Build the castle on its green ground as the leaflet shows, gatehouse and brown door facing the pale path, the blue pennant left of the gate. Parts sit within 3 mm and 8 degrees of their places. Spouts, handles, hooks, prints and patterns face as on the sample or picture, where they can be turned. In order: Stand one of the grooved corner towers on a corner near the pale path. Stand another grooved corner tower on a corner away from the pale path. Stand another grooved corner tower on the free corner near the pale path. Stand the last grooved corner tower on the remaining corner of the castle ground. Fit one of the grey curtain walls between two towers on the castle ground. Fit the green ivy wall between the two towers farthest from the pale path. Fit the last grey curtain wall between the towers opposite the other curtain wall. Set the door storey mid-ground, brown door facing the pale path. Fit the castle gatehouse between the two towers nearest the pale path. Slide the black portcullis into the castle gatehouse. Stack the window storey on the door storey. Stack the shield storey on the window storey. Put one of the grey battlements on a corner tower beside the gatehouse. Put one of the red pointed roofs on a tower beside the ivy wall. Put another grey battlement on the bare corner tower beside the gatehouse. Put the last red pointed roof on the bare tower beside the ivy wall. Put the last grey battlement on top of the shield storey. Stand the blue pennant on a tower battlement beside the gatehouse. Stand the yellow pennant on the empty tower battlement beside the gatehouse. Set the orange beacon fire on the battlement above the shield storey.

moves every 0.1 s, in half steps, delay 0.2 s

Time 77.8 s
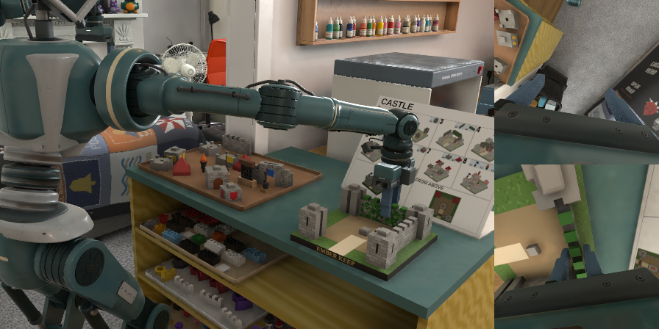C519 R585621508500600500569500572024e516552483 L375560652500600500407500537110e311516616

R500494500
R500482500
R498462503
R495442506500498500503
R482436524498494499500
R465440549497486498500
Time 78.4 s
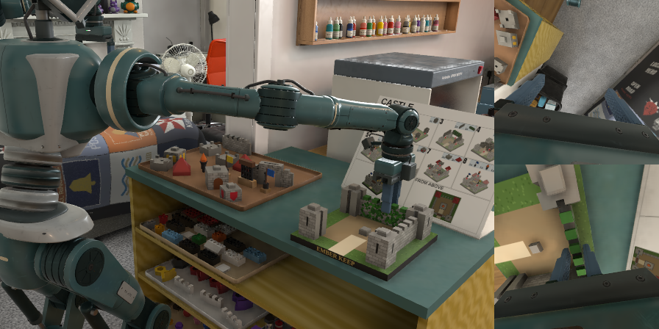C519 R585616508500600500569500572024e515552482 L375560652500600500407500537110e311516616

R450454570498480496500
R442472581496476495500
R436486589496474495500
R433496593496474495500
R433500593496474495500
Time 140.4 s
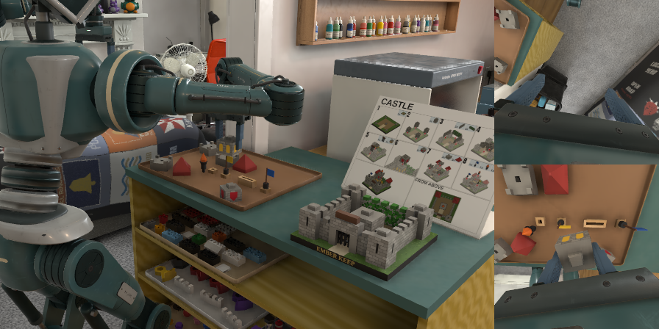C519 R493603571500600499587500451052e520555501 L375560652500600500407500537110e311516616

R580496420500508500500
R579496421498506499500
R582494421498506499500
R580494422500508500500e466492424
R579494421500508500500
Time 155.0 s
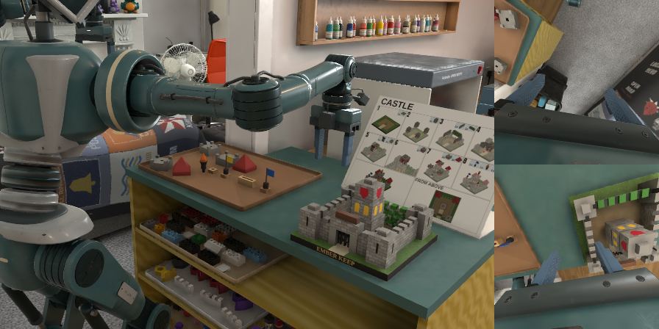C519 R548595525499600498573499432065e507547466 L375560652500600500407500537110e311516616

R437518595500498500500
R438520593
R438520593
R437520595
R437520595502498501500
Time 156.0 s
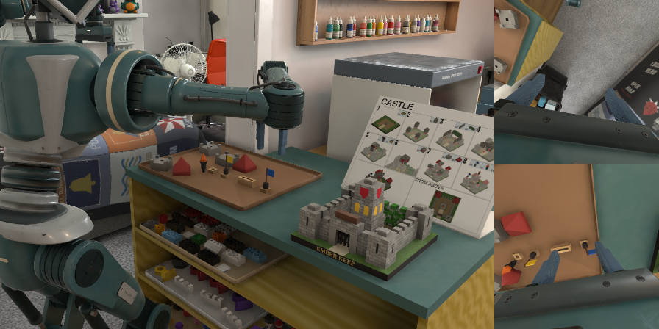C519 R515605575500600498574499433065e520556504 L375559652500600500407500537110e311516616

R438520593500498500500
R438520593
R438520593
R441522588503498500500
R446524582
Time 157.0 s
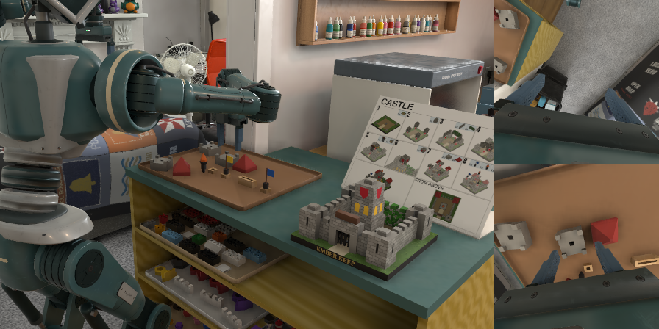C519 R487618617500600498575499434065e509565547 L375560652500600500407500537110e311516616

R500504500500500500500
hold
hold
R498504499
R497512498
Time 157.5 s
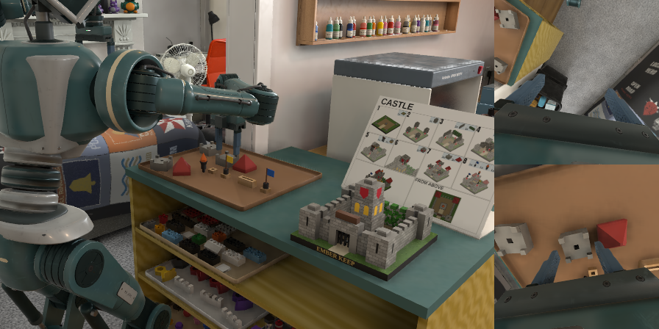C519 R487621618500600498575499434065e508566547 L375560652500600500407500537110e311516616

R498524499500498500500
R500530500
R500530500
R501524498
R500518500
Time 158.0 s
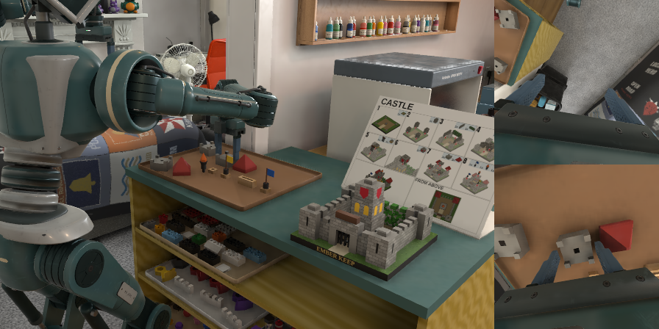C519 R487626618500600498576499435065e508568547 L375560652500600500407500537110e311516616

R500512500
R500508500
hold
hold
R500500500500500500482
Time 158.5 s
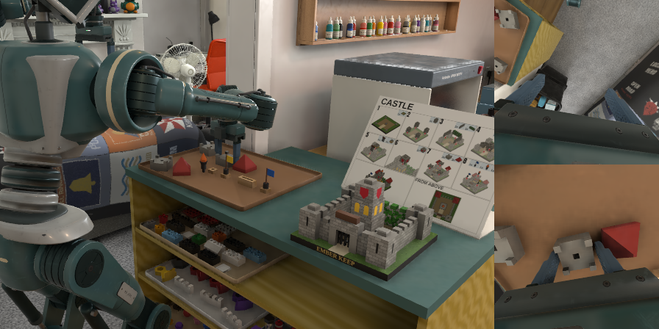C519 R487629618500600498576499435065e508570547 L375560652500600500407500537110e311516616

hold
hold
hold
R500498500
R500490500500500500492
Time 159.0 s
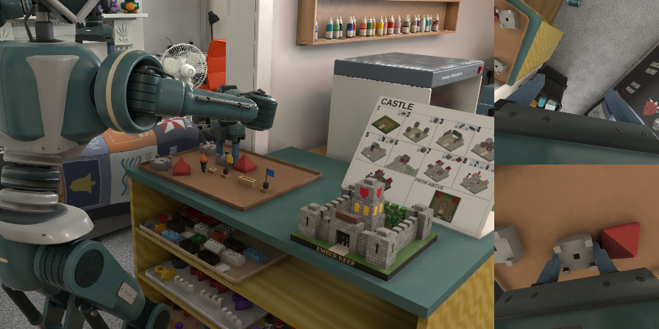C519 R487629618500600498576499435054e508570547 L375560652500600500407500537110e311516616

R500476500
R503456492
R509440484
R522434459
R533436437
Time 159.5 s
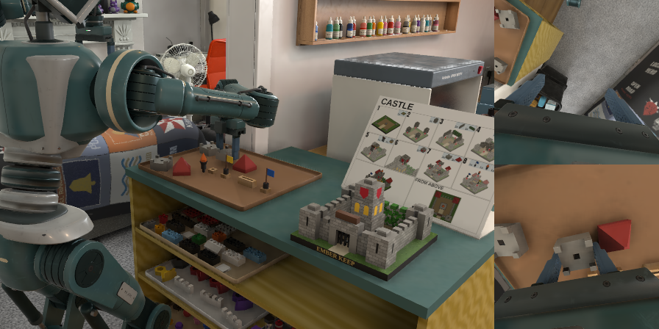C519 R488621616500600499576499435054e509566545 L375560652500600500407500537110e311516616

R546446419500502500500
R549458412e533472413
R551470406e528474402
R551478406
R553482405
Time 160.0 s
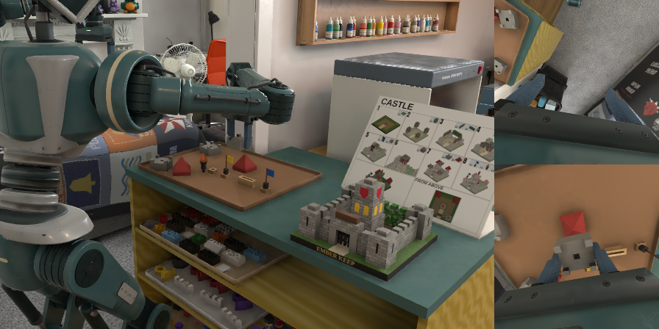C519 R499608595500600499575499434054e518559524 L375560652500600500407500537110e311516616

R552482407
R552482404
R552482404500502500500
R552482404
R551482406
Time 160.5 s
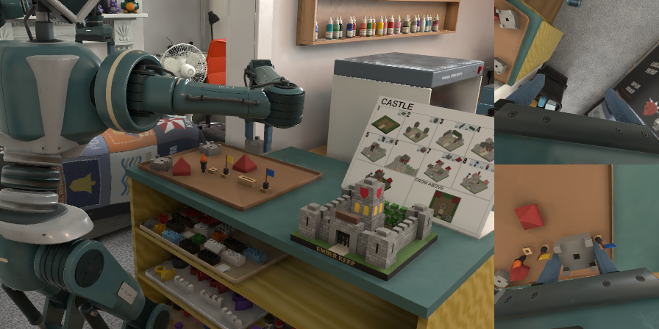C519 R513603570500600499575499434054e519554496 L375560652500600500407500537110e311516616

R552482407
R553482405
R553482405498502499500e463486422
R553482405
R553482405
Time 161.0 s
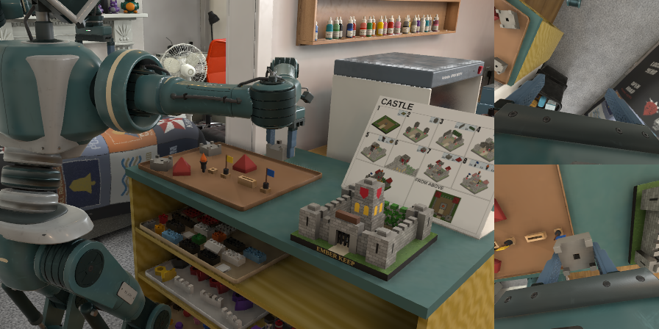C519 R526598544500600499574500433054e510548472 L375560652500600500407500537110e311516616

R553482405
R552482404
R552482404e463498456
R553482405500502500500
R553482405
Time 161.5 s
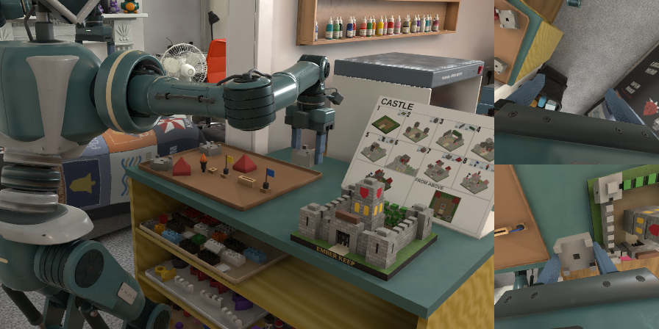C519 R540593519500600499574500433054e500546457 L375559652500600500407500537110e311516616

R553482405
R553482405498500499500
R552482404
R552484404e496502495
R553488405498502499500
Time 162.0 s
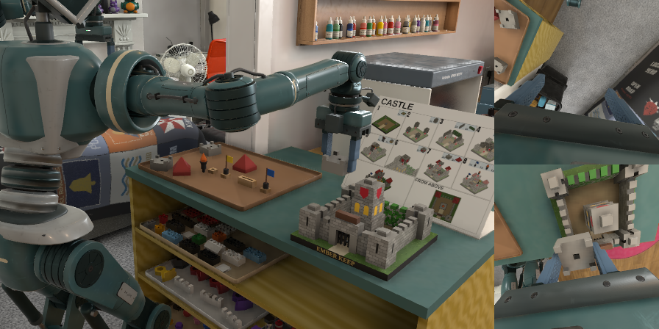C519 R554589493499600500574500432054e494544451 L375560652500600500407500537110e311516616

R552496407
R550508410
R546522419
R535544441
R523562465e508522506
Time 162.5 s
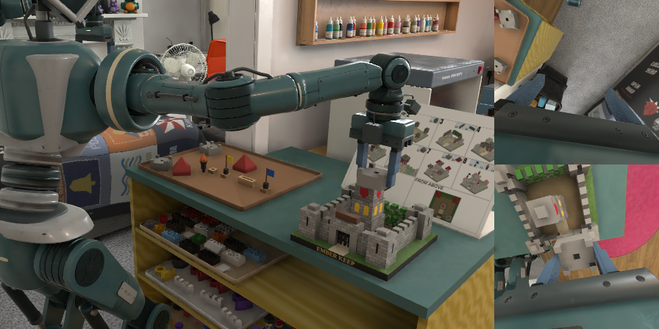C519 R567589469499600500573501432054e495544452 L375560652500600500407500537110e311516616

R511564485
R504558495
R500540500
R499524502
R500512503
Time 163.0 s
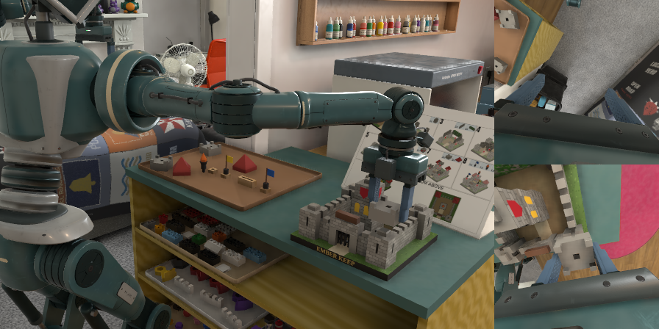C519 R570604464499600499573500432054e496548453 L375559652500600500407500537110e311516616

hold
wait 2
R497500500
R497504500
R497506500
R497508500
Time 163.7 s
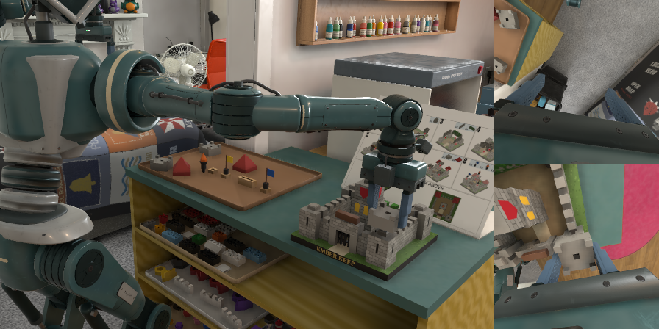C519 R570605464499600499573500432054e496548453 L375560652500600500407500537110e311516616

R497508500
R500510500
R500510500
R500510500
R500510500
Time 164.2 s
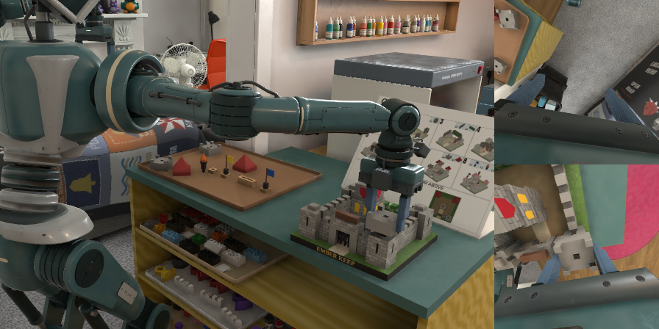C519 R569608464499600499573500432054e496549452 L375560652500600500407500537110e311516616

R500510500
R500508500
R500508500
hold
R500502500
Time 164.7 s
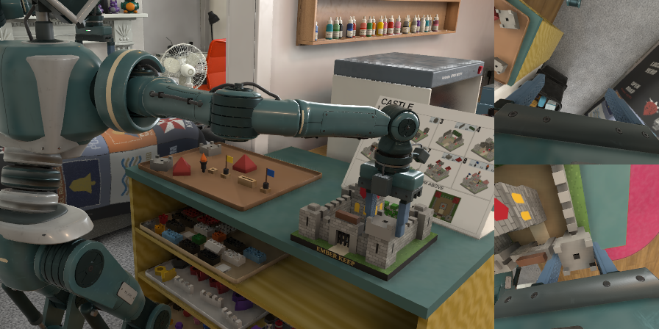C519 R569610464499600499573500432054e496549452 L375559652500600500407500537110e311516616

hold
hold
R500502500500502500510
R500502500500502500509
hold
hold
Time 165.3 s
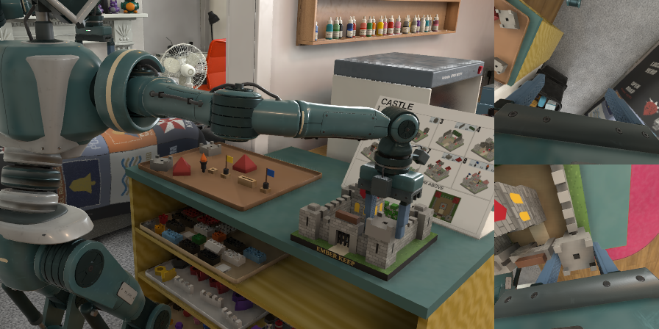C519 R569611464499600499572500431063e496549452 L375560652500600500407500537110e311516616

R500494500
R500484500
R501466498
R501444498
R498430503e500488500
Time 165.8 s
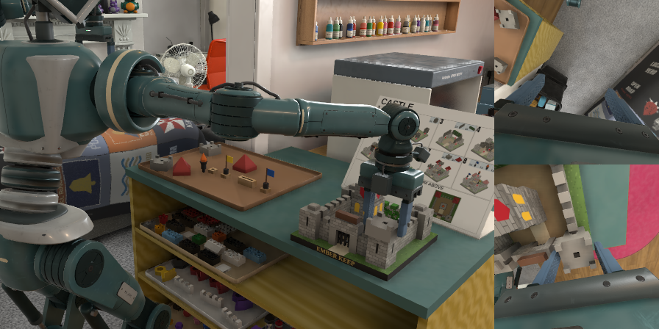C519 R569607464499600499572500431063e496548452 L375559652500600500407500537110e311516616

R493422513e502486501
R483432534e495488496
R470450562499498502500
R459470584
R453490597
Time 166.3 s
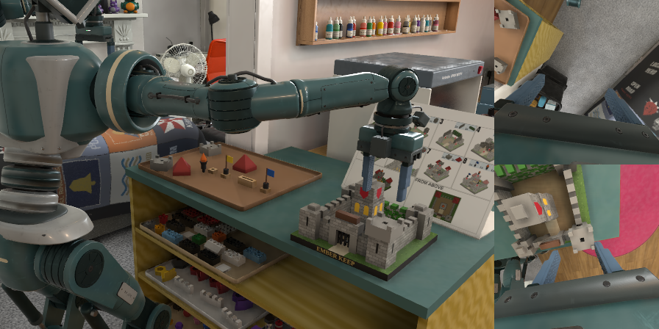C519 R566590471499600499573500431063e495545452 L375559652500600500407500537110e311516616

R450504600
R452512601e508510506
R451516603
R452518601
R449520601
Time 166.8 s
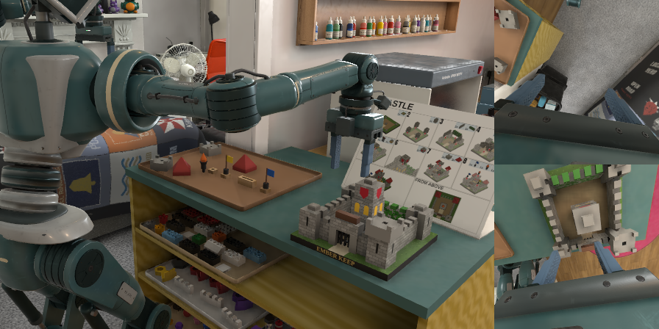C519 R554590497499600498573499431063e495545452 L375559652500600500407500537110e311516616

R452518598
R452518601503498500500
R452518601
R450518600e539518548
R450518600
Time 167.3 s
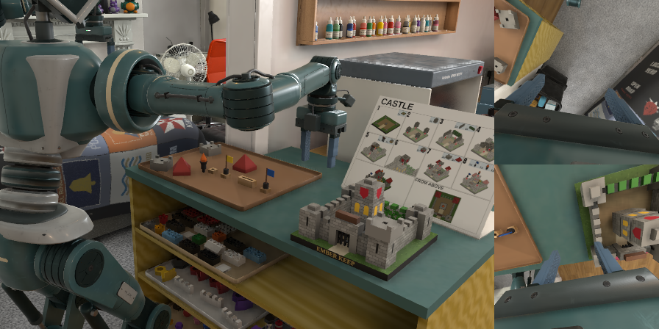C519 R541595524500600499573499432063e503546460 L375560652500600500407500537110e311516616

R452518601
R452518598
R450516600
R450516600
R453518599
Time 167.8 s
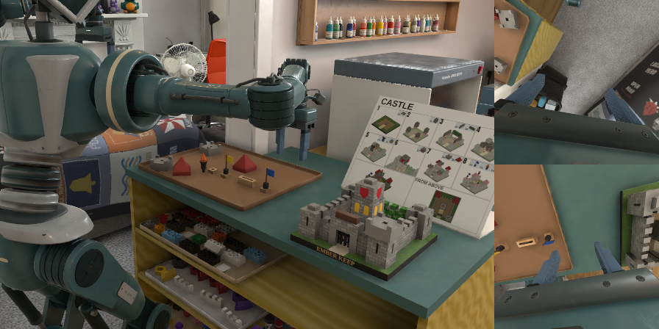C519 R528600551500600499573499432063e514550478 L375559652500600500407500537110e311516616

R453518599
R452518601
R452518598
R450518600500498500500
R452518598
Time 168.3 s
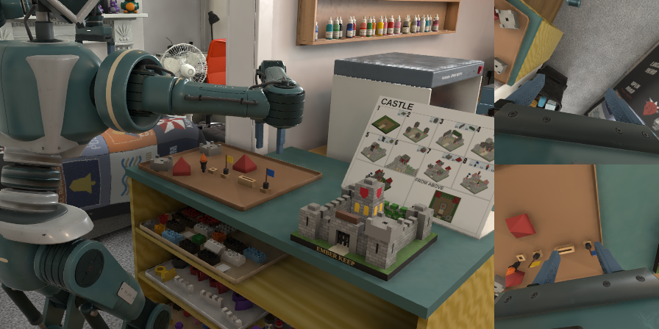C519 R515605578500600499573499432063e520556504 L375559652500600500407500537110e311516616

R454520595
R457526590e485514590
R465534573e484508570
R474540553e485512551
R485536531e489518529
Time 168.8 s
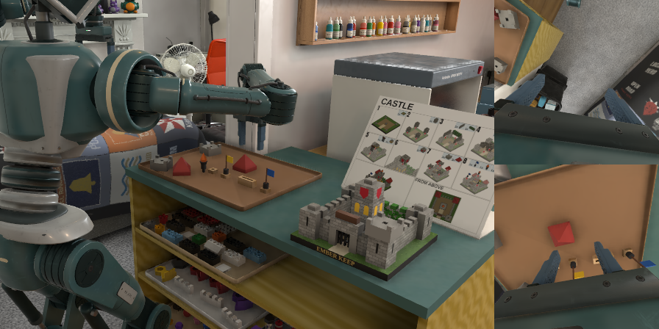C519 R503612601500600498574498433063e517560529 L375560652500600500407500537110e311516616

R494528515e495512511
R499516504e499504502
R500508500
hold
hold
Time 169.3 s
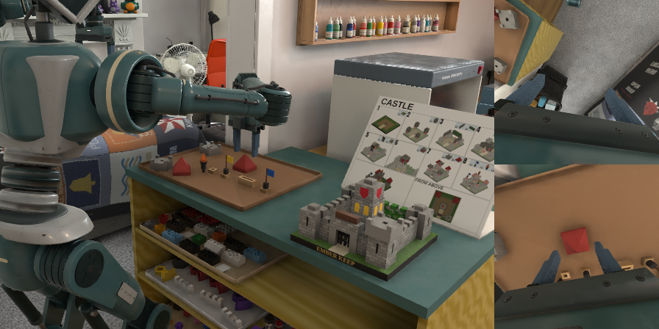C519 R502618606501600498574499433063e515563533 L375560652500600500407500537110e311516616

hold
R497506500
R494516501
R496532499500498500500
R498544499
R500544500
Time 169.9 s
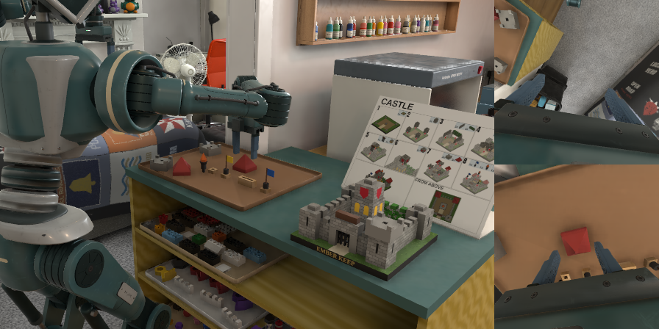C519 R501621606501600499574499433063e515564533 L375560652500600500407500537110e311516616

R500534500
R500524500
R501516498
R500510500
hold
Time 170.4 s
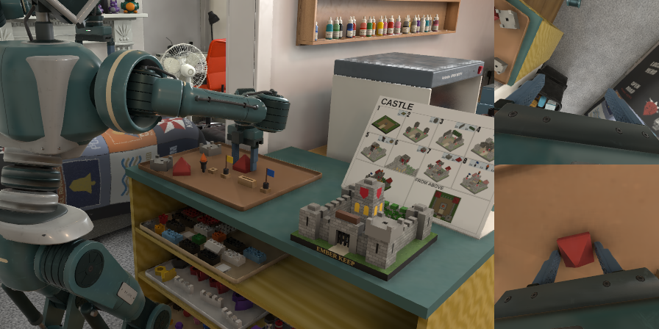C519 R501630606501600499575499434063e514567533 L375559652500600500407500537110e311516616

R500500500
R500498500500500500484
hold
hold
hold
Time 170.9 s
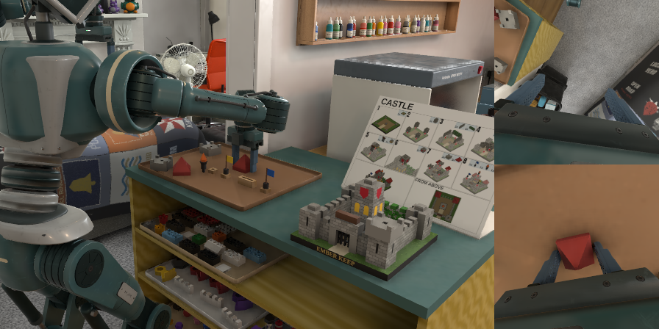C519 R501630606501600499575499433054e514567533 L375559652500600500407500537110e311516616

R500498500
R501490498
R504478495500500500504
R516464482
R531456463
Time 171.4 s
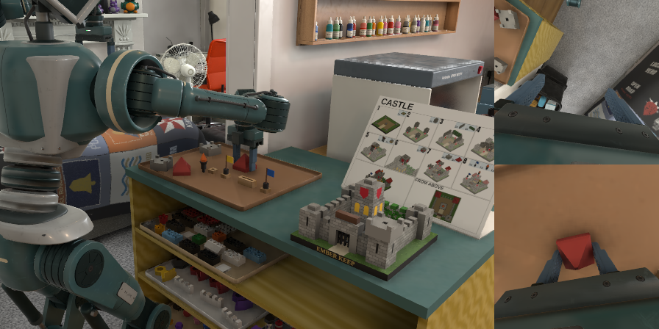C519 R501628605501600499575499433054e515567533 L375560652500600500407500537110e311516616

R549460442
R564468425500502500500
R570474417
R571476415
R571476415
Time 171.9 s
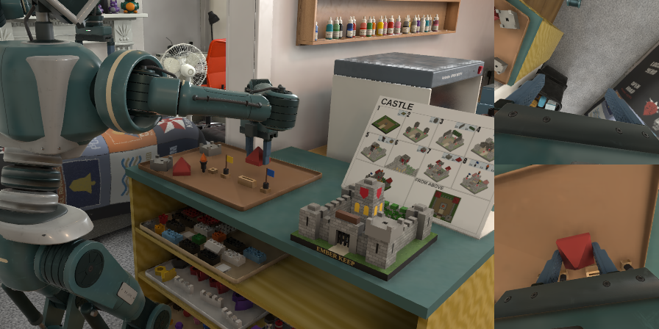C519 R514619589501600499574499433054e519561515 L375560652500600500407500537110e311516616

R572476414
R571478415
R570476417500502500500
R571476415
R571478415
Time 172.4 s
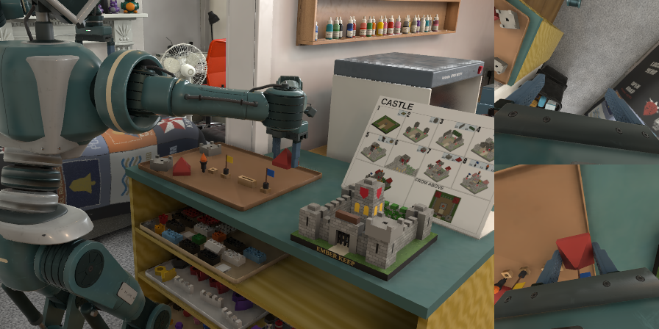C519 R533612567500600499574499432054e518555494 L375560652500600500407500537110e311516616

R574478415
R574476415
R571476415
R571476415500502500500
R567480420
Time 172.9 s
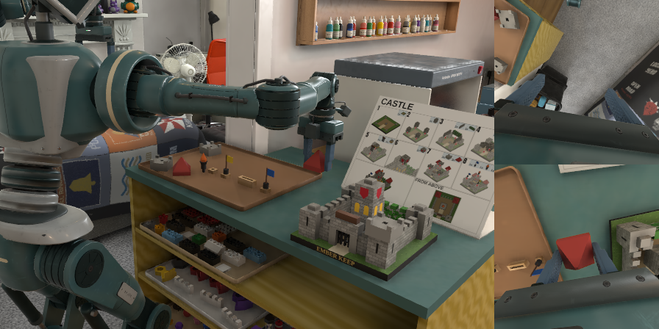C519 R554606542500600499573500432054e514550480 L375560652500600500407500537110e311516616

R564486425
R552500439
R538514454
R521520474
R510518490
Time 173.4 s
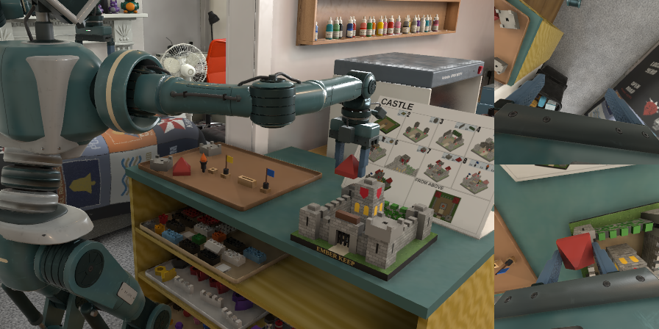C519 R567605526499600500573500432054e512549475 L375559652500600500407500537110e311516616

R501510498
hold
R500500500
hold
hold
R498502499
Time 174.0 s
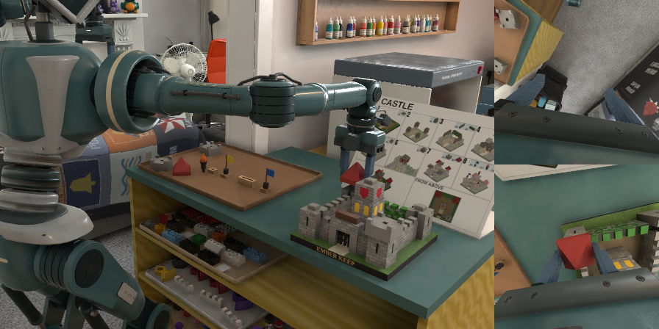C519 R568607524499600499573500432054e512549475 L375559652500600500407500537110e311516616

R500506497499500502500
R500508497
R500510500
R500510500498500499500
R500510500
R500512500
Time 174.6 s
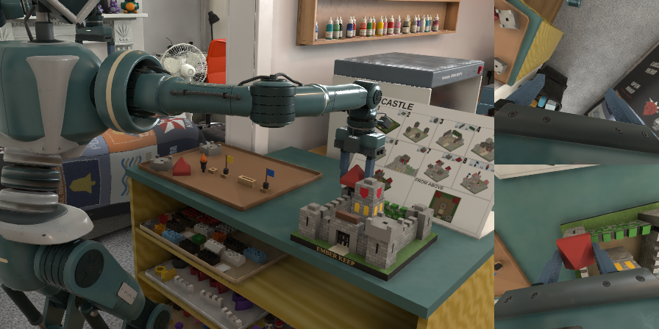C519 R568609524499600499573500432054e512549475 L375560652500600500407500537110e311516616

R500512500
R500510500
R500506500
R498504499
hold
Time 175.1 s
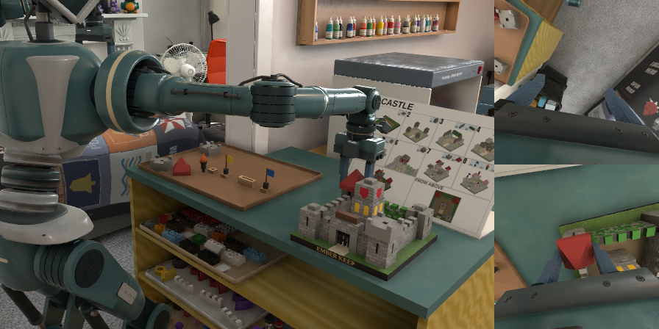C519 R568612524499600498573499432054e513549476 L375559652500600500407500537110e311516616

R500500500500500500500
hold
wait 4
R500500500500500500510
R498500499499500502509
hold
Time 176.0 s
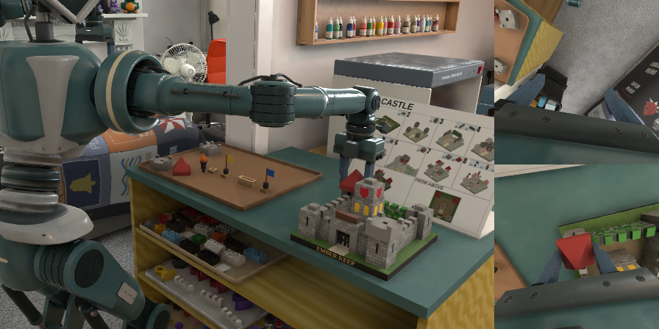C519 R568612524500600498573499432055e512549475 L375560652500600500407500537110e311516616

R500500500
hold
R500492500
R500480500
R500460500
R499444502
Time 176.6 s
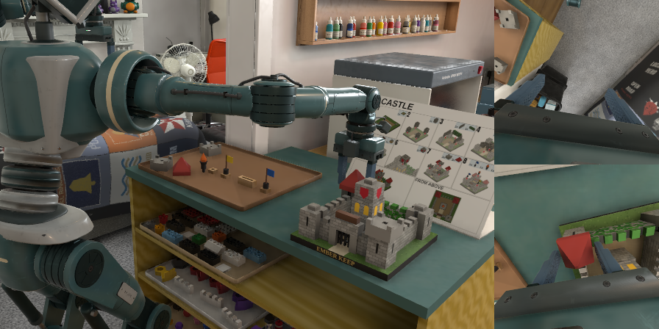C519 R568610524499600498573499432063e513549475 L375559652500600500407500537110e311516616

R487442508
R470450518500496500500
R447466533500494500500
R425484547500492500500
R411500555500490500500
